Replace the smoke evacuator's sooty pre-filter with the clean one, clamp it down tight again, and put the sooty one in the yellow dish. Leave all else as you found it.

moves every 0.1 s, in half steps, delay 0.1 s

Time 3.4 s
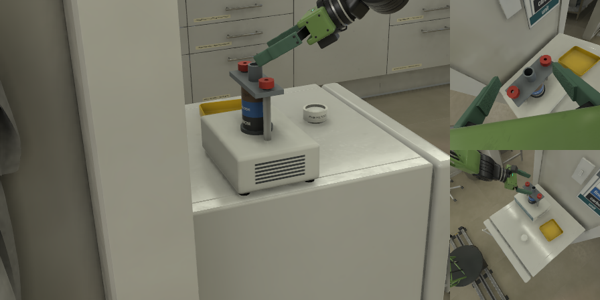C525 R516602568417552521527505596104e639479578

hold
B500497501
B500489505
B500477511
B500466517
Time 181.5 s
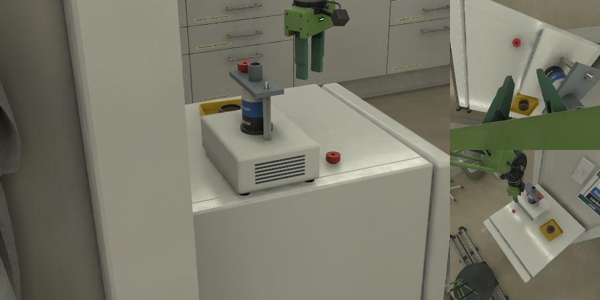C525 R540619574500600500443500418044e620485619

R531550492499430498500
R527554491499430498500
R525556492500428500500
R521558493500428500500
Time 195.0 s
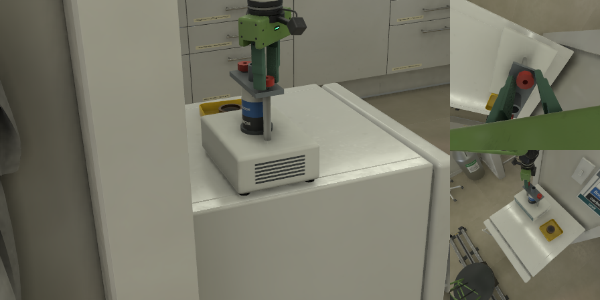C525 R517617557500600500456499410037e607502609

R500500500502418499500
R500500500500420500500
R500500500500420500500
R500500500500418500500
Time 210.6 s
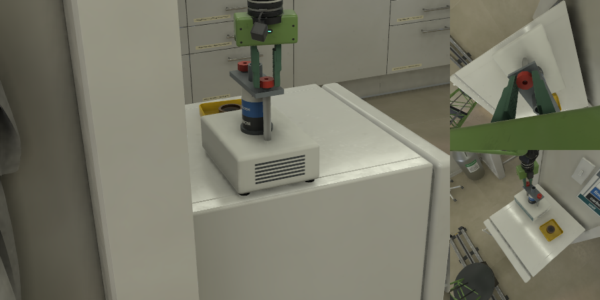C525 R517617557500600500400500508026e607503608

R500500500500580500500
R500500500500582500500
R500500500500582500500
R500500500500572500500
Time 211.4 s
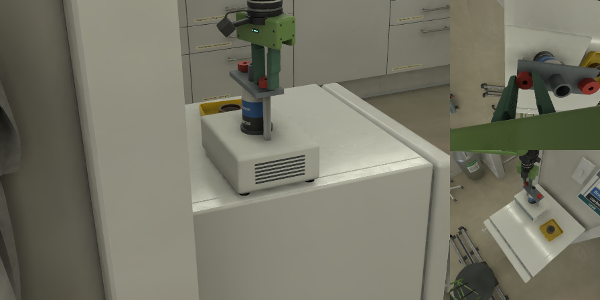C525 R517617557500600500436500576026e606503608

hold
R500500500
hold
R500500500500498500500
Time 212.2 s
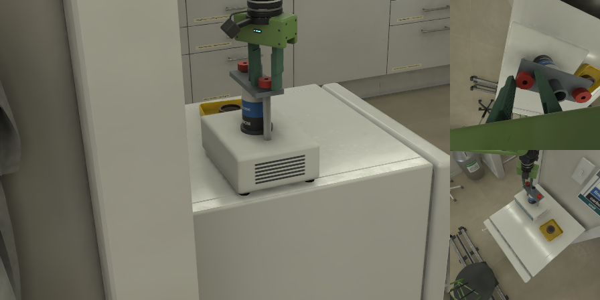C525 R517617557500600500413500550037e607503608

R500500500500418500500
R500500500500420500500
R500500500500420500500
R500500500500418500500
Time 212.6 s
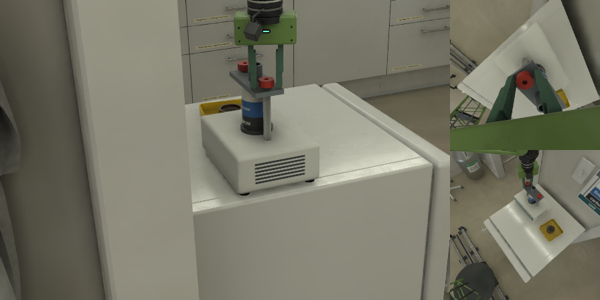C525 R517617557500600500400500500037e607502608

R500502500500418500500
R501500502499418498500
R500498500499418498500
R500500500500420500500
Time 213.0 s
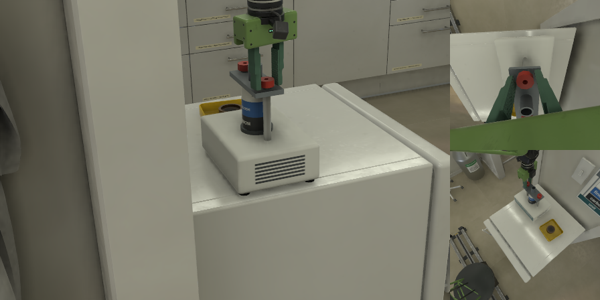C525 R517617557500600500423500436037e606503609

R500500500500420500500
R500500500500418500500
R500502500500418500500
R502500499500420500500
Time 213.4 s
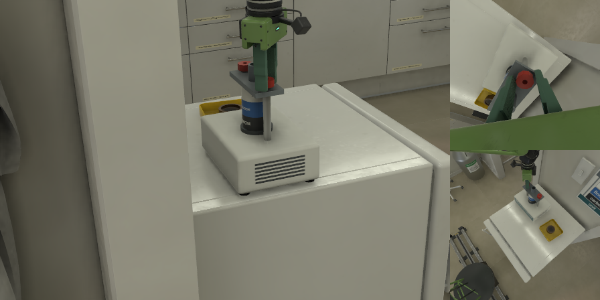C525 R517617557500600500472500404037e607503609

R500498500500420500500
R498500501500418500500
R500500500500418500500
R500500500500418500500
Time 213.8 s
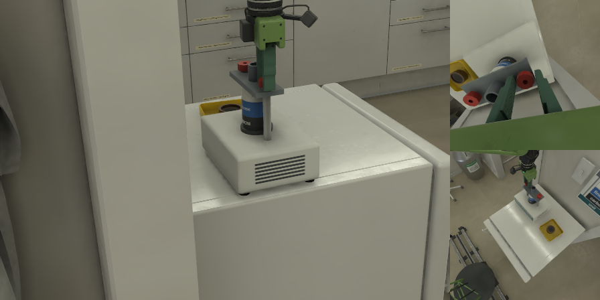C525 R517617557500600500532500405037e607502609

R500500500500418500500
R500500500500420500500
R500500500500420500500
R500500500500418500500
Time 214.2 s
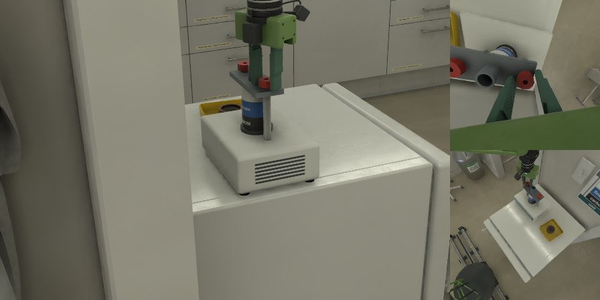C525 R517617557500600500580500440037e607502609

R500500500500418500500
R500500500500420500500
R500500500500420500500
R500500500500418500500
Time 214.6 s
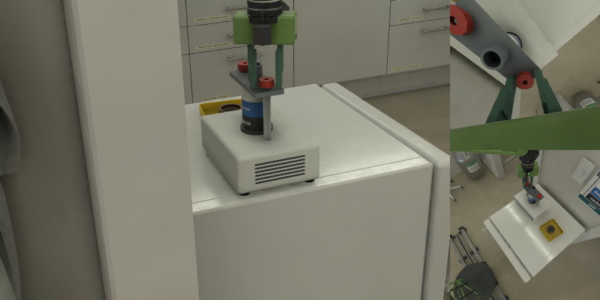C525 R517617557500600500599500488037e607502609

R500500500500418500500
R500500500500418500500
R500500500500418500500
R500500500500438500500
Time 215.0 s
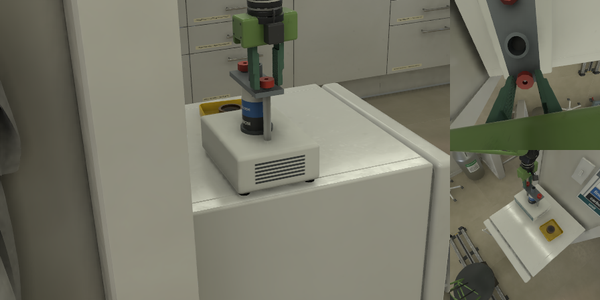C525 R517617557500600500588500547037e607502609

R500500500500470500500
hold
hold
R500500500500500500480
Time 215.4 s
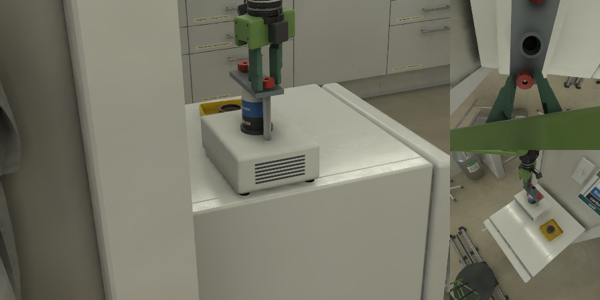C525 R517617557500600500576500565037e606503609

hold
hold
hold
hold
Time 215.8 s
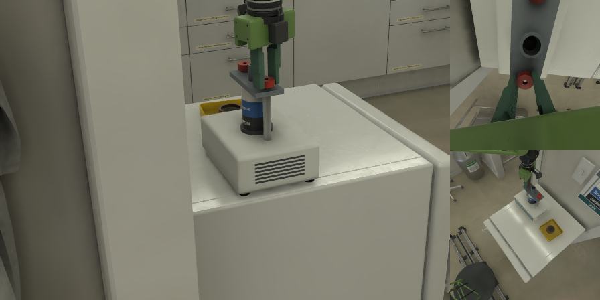C525 R517617557500600500576500565027e606503609

hold
R500500500500518500500
R500500500500550500500
R500500500500574500500
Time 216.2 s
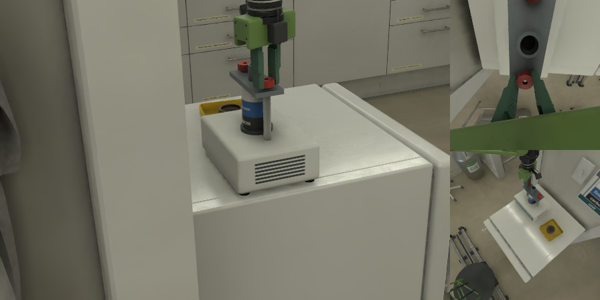C525 R517617557500600500582500557026e606503609

R500500500500582500500
R500500500500582500500
R500500500500580500500
R500500500500580500500
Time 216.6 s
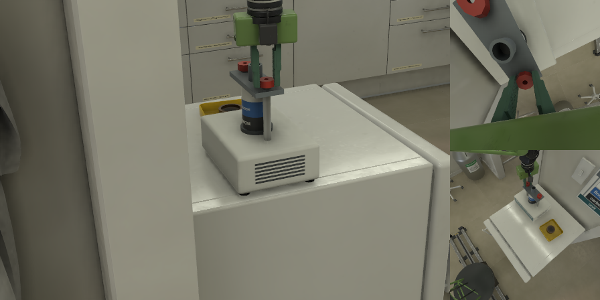C525 R517617557500600500600500494026e607502609

R500500500500582500500
R500500500500582500500
R500500500500582500500
R500500500500580500500
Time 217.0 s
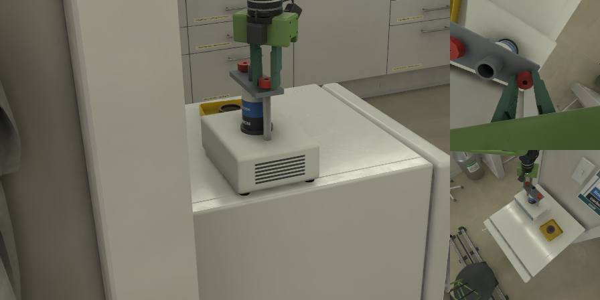C525 R517617557500600500578500438026e607502609

R500500500500580500500
R500500500500582500500
R500500500500582500500
R500500500500582500500
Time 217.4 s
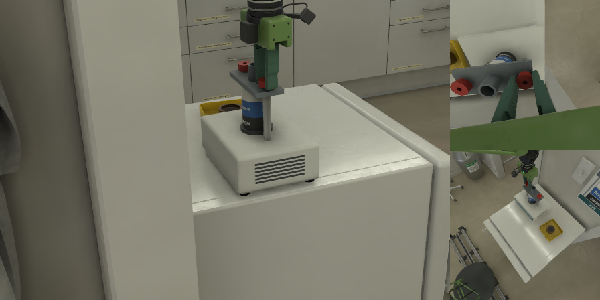C525 R517617557500600500529500404026e607502609

R500500500500582500500
R500500500500580500500
R500500500500580500500
R500500500500582500500
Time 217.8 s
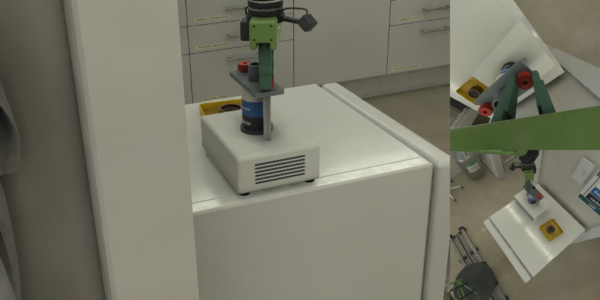C525 R517617557500600500470500404026e607502609

R500500500500582500500
R500500500500582500500
R501500502500582500500
R501500502500580500500
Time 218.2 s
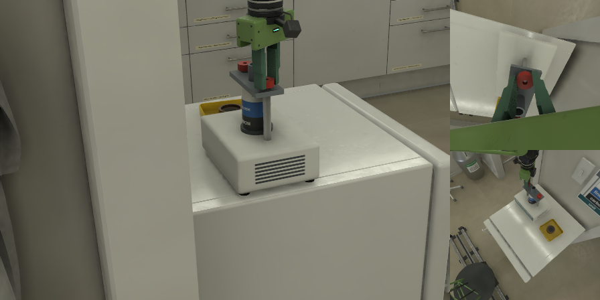C525 R517617557500600500426500433026e607502608

R501500502500580500500
R501500502500582500500
R501500502500582500500
R501500502500582500500
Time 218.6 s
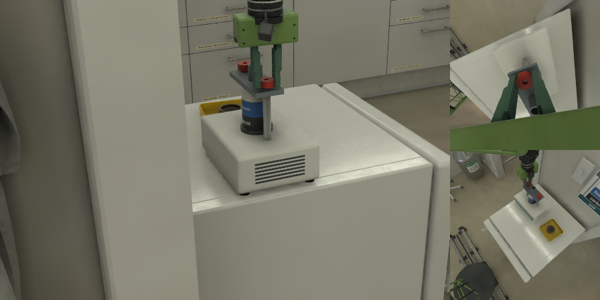C525 R517617557500600500401500487026e607502608

R501500502500582500500
R501500502500580500500
R501500502500580500500
R501500502500582500500
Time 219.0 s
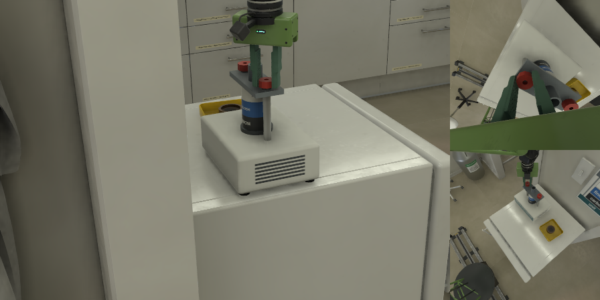C525 R517617557500600500414500551026e607503608

R501500502500570500500
R501500502500538500500
hold
hold
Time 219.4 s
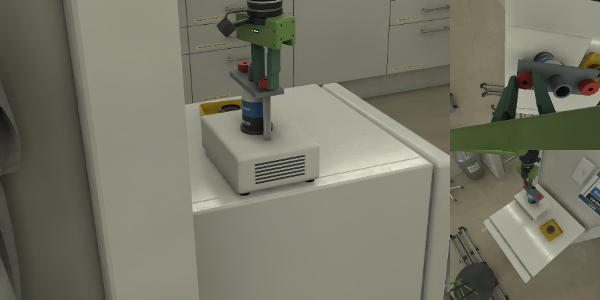C525 R517617557500600500435500576026e606503608

R501500502500500500510
hold
hold
hold
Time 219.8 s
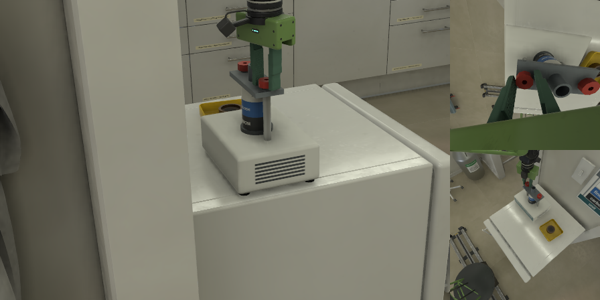C525 R517617557500600500435500576037e606503608

R499500498500496500500
R500500500500472500500
R500500500500440500500
R500500500500422500500
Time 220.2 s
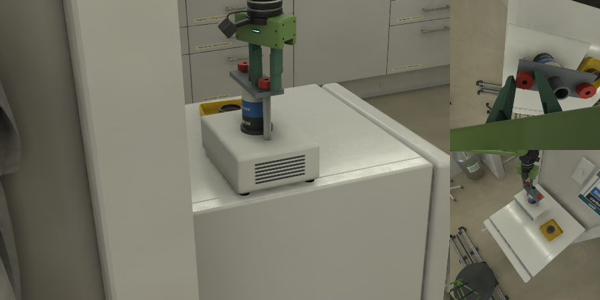C525 R517617557500600500420500561037e606503608

R500500500500420500500
R500500500500420500500
R500500500500418500500
R500500500500418500500
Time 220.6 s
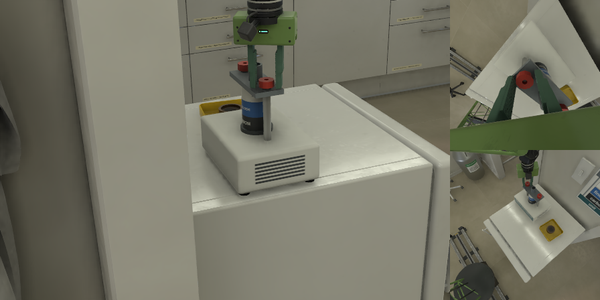C525 R517617557500600500401500513037e607503608

R500500500500418500500
R500500500500418500500
R500500500500420500500
R500500500500420500500
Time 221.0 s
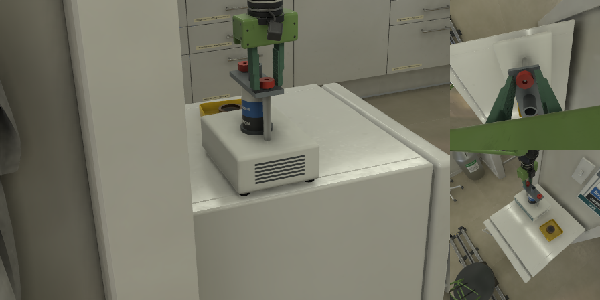C525 R517617557500600500415500447037e607502609

R500500500500418500500
R500500500500418500500
R500500500500420500500
R500500500500420500500
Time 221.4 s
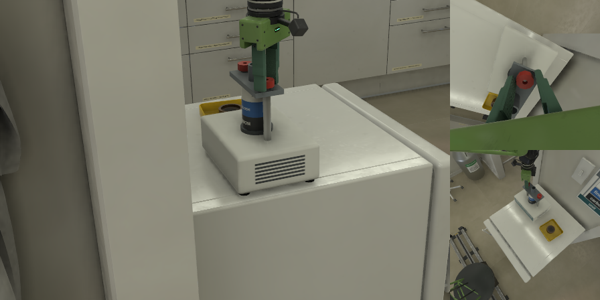C525 R517617557499600500460500408037e607502609

R500500500502418499500
R500500500502418499500
R500500500500418500500
R500500500500418500500
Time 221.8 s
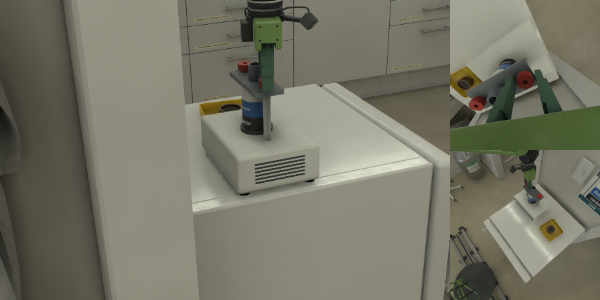C525 R517617557500600500519500402037e607502609

R500500500500420500500
R502500499500420500500
R500500500500418500500
R500500500500418500500
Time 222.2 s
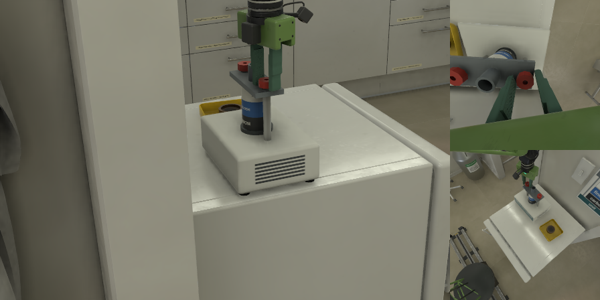C525 R517617557499600500572500430037e607502609

R500502500500420500500
R500500500500420500500
R500500500502418499500
R500500500502418499500
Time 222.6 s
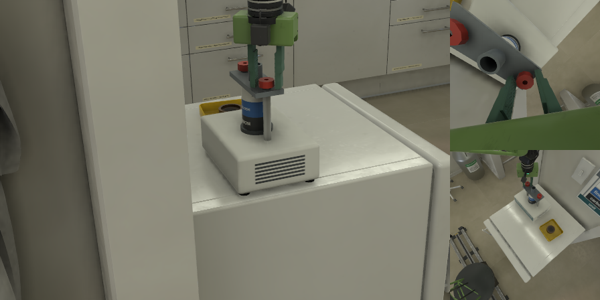C525 R517617557500600500597500476037e607502609

R500500500500418500500
R500500500500418500500
R500500500500420500500
R500500500500420500500
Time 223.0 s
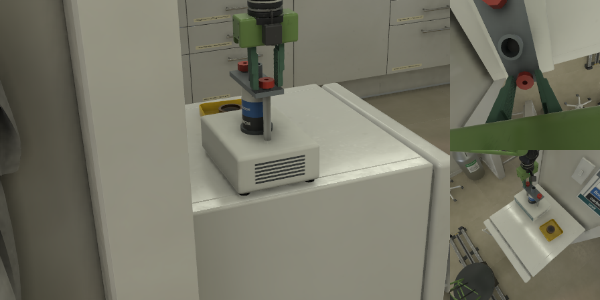C525 R517617557500600500594500535037e607503609

R500498500500440500500
R500500500500472500500
hold
R500500500500500500480
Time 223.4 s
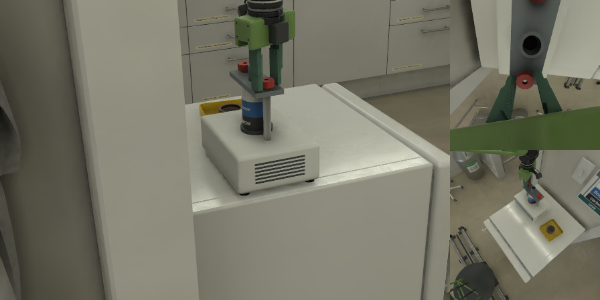C525 R517617557500600500576500565037e607502608

hold
hold
hold
hold
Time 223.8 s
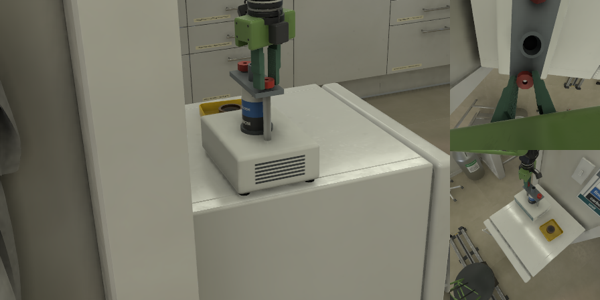C525 R517617557500600500576500565027e607503608

hold
hold
R500500500500522500500
R500500500500554500500
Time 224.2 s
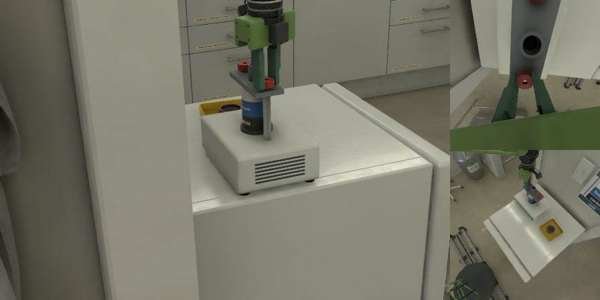C525 R517617557500600500580500560026e607503608

R500500500500576500500
R500500500500582500500
R500500500500584500500
R500500500500584500500
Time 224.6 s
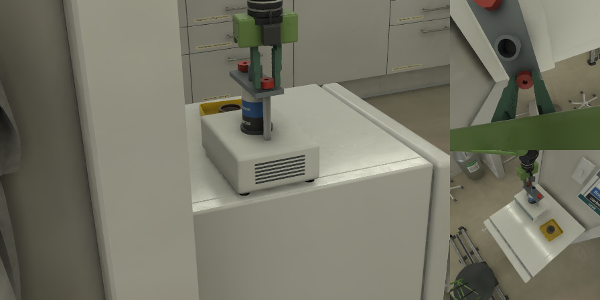C525 R517617557500600500599500514026e607503608

R500500500500582500500
R500500500500582500500
R500500500500584500500
R500500500500584500500
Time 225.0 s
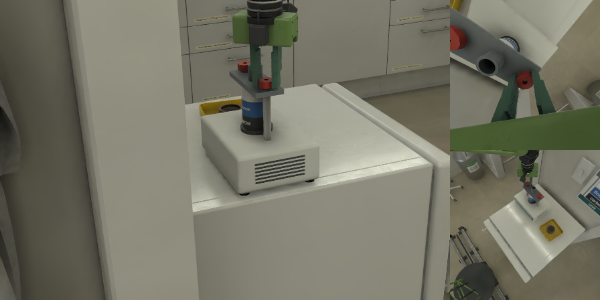C525 R517617557500600500585500448026e606503608

R500500500500584500500
R500500500500582500500
R500500500500582500500
R500500500500584500500
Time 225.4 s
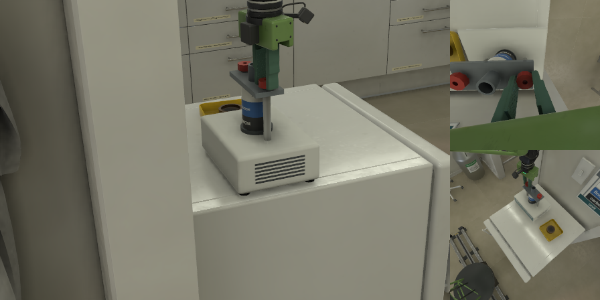C525 R517617557500600500539500408026e606503608

R500500500500584500500
R500500500500582500500
R500500500500582500500
R500500500500584500500
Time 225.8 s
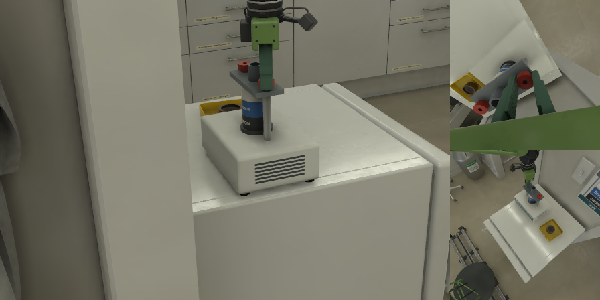C525 R517617557500600500487500401026e606503608

R500500500500584500500
R500500500500584500500
R500500500500582500500
R500500500500582500500
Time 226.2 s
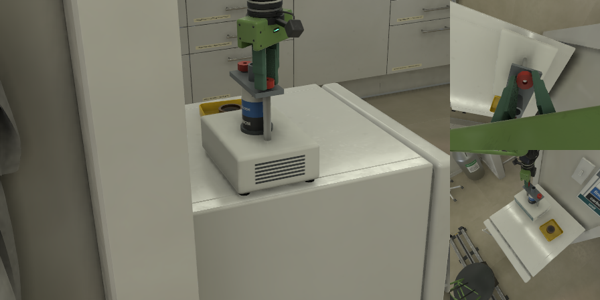C525 R517617557500600500426500433026e606503609

R500500500500584500500
R500500500500584500500
R500500500500582500500
R500500500500584500500
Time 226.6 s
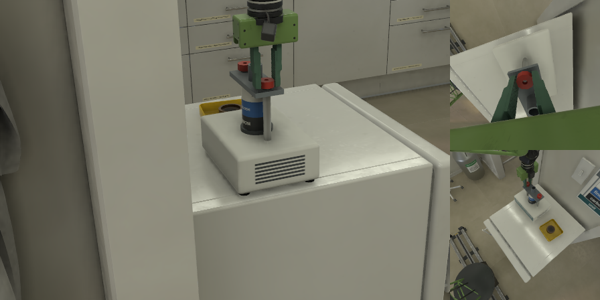C525 R517617557500600500401500487026e606503609

R500500500500584500500
R500500500500576500500
R500500500500548500500
hold
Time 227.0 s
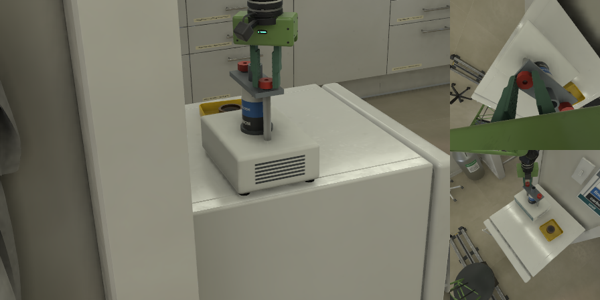C525 R517617557500600500406500535027e606503609

R500500500500508500500
hold
hold
R501500502500504500513
hold
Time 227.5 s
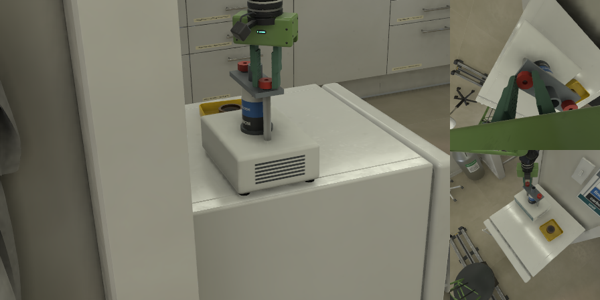C525 R517617557500600500407500536026e606503609

hold
hold
R499496498
R500480500
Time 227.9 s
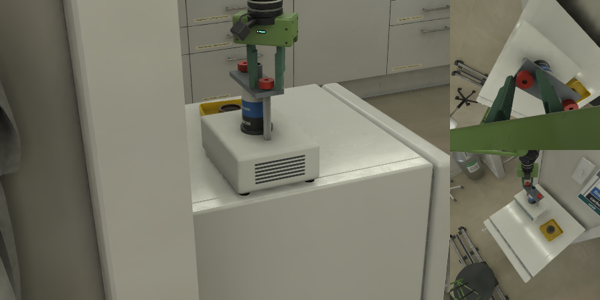C525 R517617557500600500407500537040e607502609

R505462503499500502500
R520448511491500515500
R536442520484500527530
R551440530482500534500
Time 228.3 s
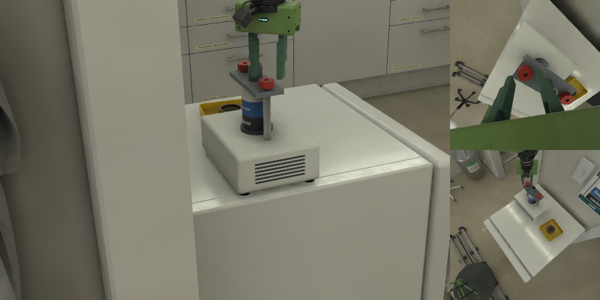C525 R519609558493600496408495538040e616491614

R556448533480500536500
R558456532480500534500
R560456534480500534500
R553466530483500529500
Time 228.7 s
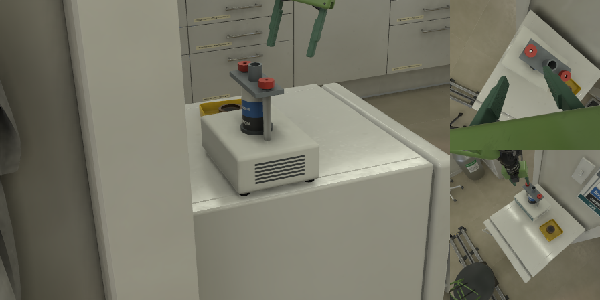C525 R531598565468593482411477540070e636471625

R544476526486500524500
R529490517490500517500
R520500511494500510500
R509502504497500505500
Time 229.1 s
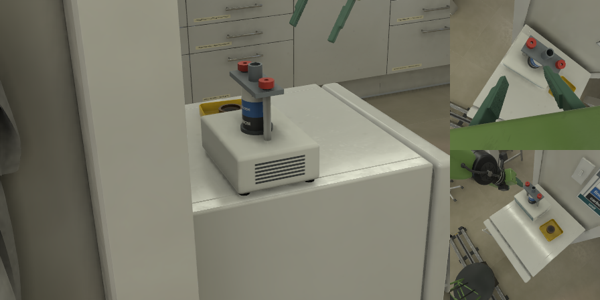C525 R539594570454585473416467542070e644465630

hold
hold
hold
hold
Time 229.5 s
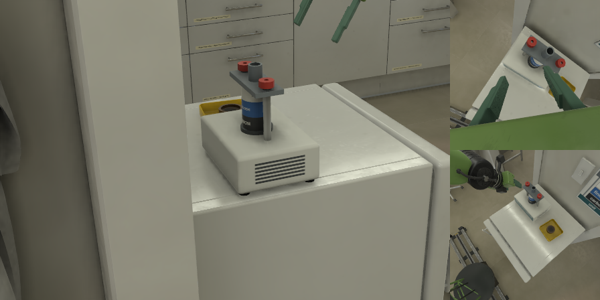C525 R541595570452583472416466543070e645465631

hold
hold
hold
hold
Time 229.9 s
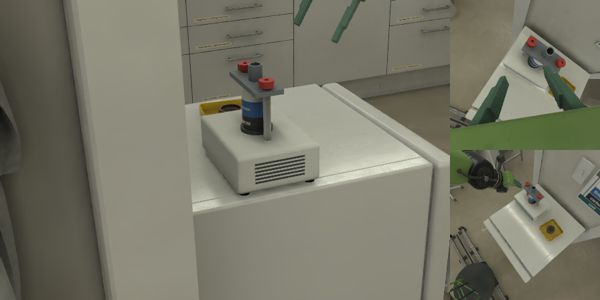C525 R540595570452583472416466543070e645465631

hold
hold
hold
hold
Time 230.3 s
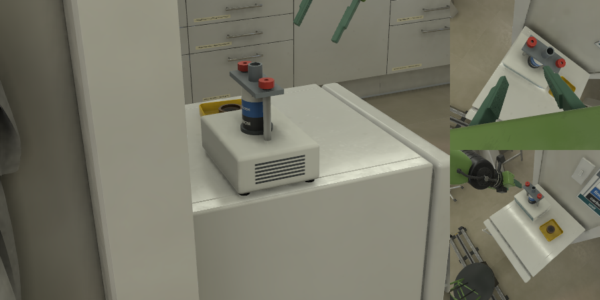C525 R540595570452583472416466543070e645465631

done
